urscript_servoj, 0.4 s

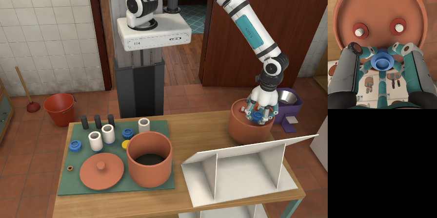R joints -34 54 75 0 51 12, 600 361 157, 0 0 -100, 93 37 0, 46, tips 0 -31 146, 30 -10 146, 18 25 146, -18 26 146, -29 -9 146. Torso joints 855. Base. Camera 1265 -246 922, -71 21 -67, 28 96 1
servoj([-0.5888, 0.9469, 1.3111, -0.0013, 0.8832, 0.2081])
rq_move(181)
set_thumb([0.000, -0.031, 0.146])
set_index([0.030, -0.010, 0.146])
set_middle([0.018, 0.025, 0.146])
set_ring([-0.018, 0.026, 0.146])
set_little([-0.029, -0.009, 0.146])
set_torso([0.855])
set_base([0.000, 0.000, 0.0000])

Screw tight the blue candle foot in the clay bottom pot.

servoj([-0.5892, 0.9447, 1.3138, -0.0038, 0.8789, 1.0497])
rq_move(204)
set_thumb([0.000, -0.022, 0.143])
set_index([0.017, -0.006, 0.141])
set_middle([0.012, 0.016, 0.142])
set_ring([-0.012, 0.016, 0.141])
set_little([-0.017, -0.005, 0.141])
